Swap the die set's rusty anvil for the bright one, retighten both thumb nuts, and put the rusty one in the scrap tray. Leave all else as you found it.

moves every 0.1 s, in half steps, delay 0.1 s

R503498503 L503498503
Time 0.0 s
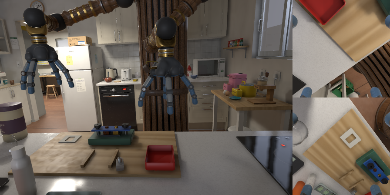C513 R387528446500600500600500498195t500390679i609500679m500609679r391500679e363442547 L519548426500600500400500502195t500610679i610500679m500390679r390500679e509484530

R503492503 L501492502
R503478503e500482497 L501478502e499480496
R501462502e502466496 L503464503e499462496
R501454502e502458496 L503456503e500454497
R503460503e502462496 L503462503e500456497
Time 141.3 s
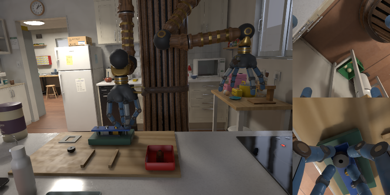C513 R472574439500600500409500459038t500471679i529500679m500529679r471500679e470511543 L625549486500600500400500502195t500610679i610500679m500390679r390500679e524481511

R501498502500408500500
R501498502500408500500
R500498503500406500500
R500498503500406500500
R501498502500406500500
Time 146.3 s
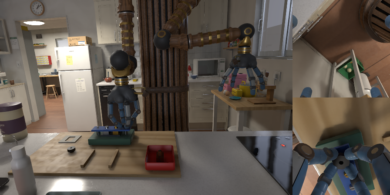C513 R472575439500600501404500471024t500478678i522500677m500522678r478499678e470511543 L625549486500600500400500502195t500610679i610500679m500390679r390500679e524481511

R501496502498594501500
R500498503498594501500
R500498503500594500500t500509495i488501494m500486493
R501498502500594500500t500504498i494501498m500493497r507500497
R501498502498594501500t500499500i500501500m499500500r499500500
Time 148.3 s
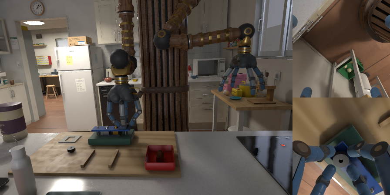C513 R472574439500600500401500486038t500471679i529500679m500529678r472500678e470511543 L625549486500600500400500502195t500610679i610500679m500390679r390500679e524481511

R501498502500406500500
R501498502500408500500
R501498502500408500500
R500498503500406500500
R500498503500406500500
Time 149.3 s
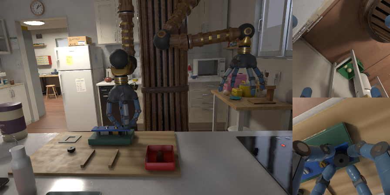C513 R472574439501600500536500407038t500471679i529500679m500529678r472500678e470511543 L625549486500600500400500502195t500610679i610500679m500390679r390500679e524481511

R500498503498408501500
R500498503498406501500
R503498503501406502500
R503498503501406502500
R501498502500406500500
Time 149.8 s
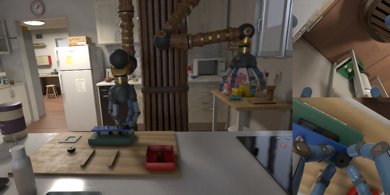C513 R472573439500600500595500470038t500471679i529500679m500529678r472500678e470511543 L625549486500600500400500502195t500610679i610500679m500390679r390500679e524481511

R501500502500406500500
R501498502500408500500
R501498502500408500500
R501498502497406500500t500501500i499500500m500499500
R501502502497406500500t500505500i495500500m500496500r504500500
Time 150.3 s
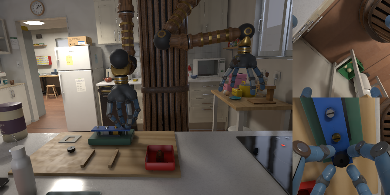C513 R472573439500600501583500556038t500471679i529500679m500529678r472500678e470511542 L625549486500600500400500502195t500610679i610500679m500390679r390500679e524481511

R500506503500406500500
R500504503500432500500t500505500i495500500m500496500
R501500502500470500500t500503500i496500500m500496500r504500500
Rt500502499i496500499m500497499r503500499
Rt500507496i489500494m500489494r510500495
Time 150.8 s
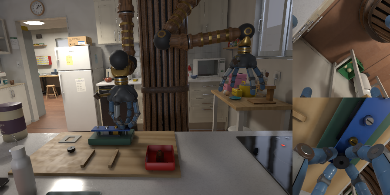C513 R472574439500600500530500596028t500477679i524500679m500525679r475500678e470511543 L625549486500600500400500502195t500610679i610500679m500390679r390500679e524481511

Rt500512494i482500490m500482490r517500491
R501498502500526500500t500512493i482500489m500482490r518500490
R501498502500564500500t500512493i481500489m500481490r518500490
R501498502498586501500r518500490
R501496502498592501500i481501489m500481489
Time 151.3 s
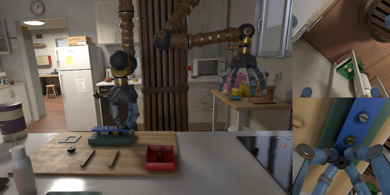C513 R472575439500600500551500586024t500479677i521500678m500523678r478500677e470511543 L625549486500600500400500502195t500610679i610500679m500390679r390500679e524481511

R501496502500594500500
R501498502500594500500
R501498502500592500500
R501496502500592500500
R501496502500594500500
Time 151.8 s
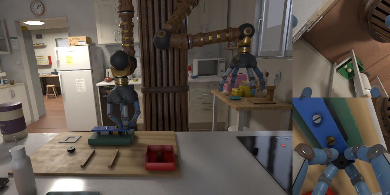C513 R472575439500600500599500515024t500479677i521499678m500522677r478500677e470511543 L625549486500600500400500502195t500610679i610500679m500390679r390500679e524481511

R501498502500594500500
R501498502500592500500
R501496502500592500500
R500496500500594500500
R500498500500594500500m499482490
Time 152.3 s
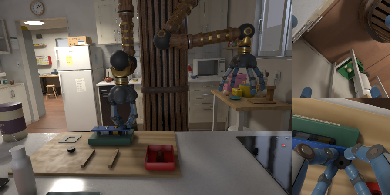C513 R472575439500600500574500433024t500479677i521499678m500522677r478500677e470511543 L625549486500600500400500502195t500610679i610500679m500390679r390500679e524481511

R500498500500592500500
R500496500500592500500
R500496500498594501500
R500498500498594501500
R500496500499592498500
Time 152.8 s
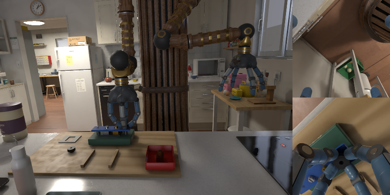C513 R472575439500600500494500400024t500479677i521499678m500522677r478500677e470511543 L625549486500600500400500502195t500610679i610500679m500390679r390500679e524481511

R498496501499592498500
R498498501500592500500
R500496500500584500500
R498496501498574501500
R498496501498570501500i481503489m498482490r518499489
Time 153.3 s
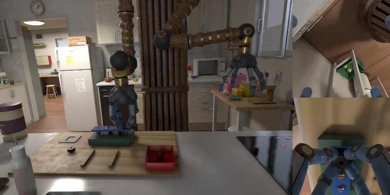C513 R472575439500600500421501439024t500479677i521499678m500522677r478500677e470511543 L625549486500600500400500502195t500610679i610500679m500390679r390500679e524481511

R498496501500568500500
R498496501500568500500
R498496501500568500500
R498496501498568501500m496482490r518497490
R498496501498570501500
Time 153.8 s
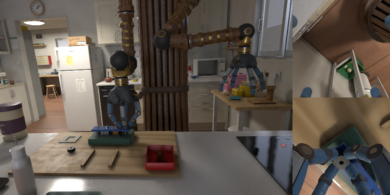C513 R472575439500600500400500500024t500479677i522498678m502522677r478501677e470511543 L625549486500600500400500502195t500610679i610500679m500390679r390500679e524481511

R498496501500570500500i481506489m494482490r518495490
R498496501500568500500
R498496501500552500500i480509489m491482491r517492491
R501498502500500500500
Ri480511489m488482490r516490491
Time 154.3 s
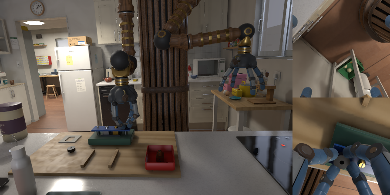C513 R473575439500600500417500555024t500478677i522495678m505522677r479504677e470511543 L625549486500600500400500502195t500610679i610500679m500390679r390500679e524481511

hold
Rt501513493i480510488r517490490
hold
Rt501512494i480508489m492482490r517492490
R500498503t500506497i490504495m496491496r508496496
Rt500499500i500500501m499500500r500500501
Ri501500500m500501500r499500500
Rt500499500i501501500m499502500r498500500
Rt500499499i502501499m499502499r498499499
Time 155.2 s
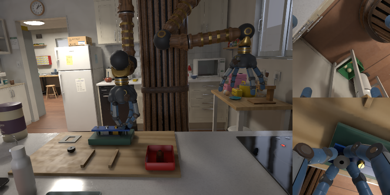C513 R472575439500600500412500548027t500477678i523496679m504524678r477503678e470511543 L625549486500600500400500502195t500610679i610500679m500390679r390500679e524481511

Rt500497499i503501499m499503499r497499499
hold
Rt500498500i502501500m500501500r498500500
Rt500498501i502502501m498502501r498499501
Rt500498501i502502501r497498501
Rt500498501i502502501m498502501r497498501
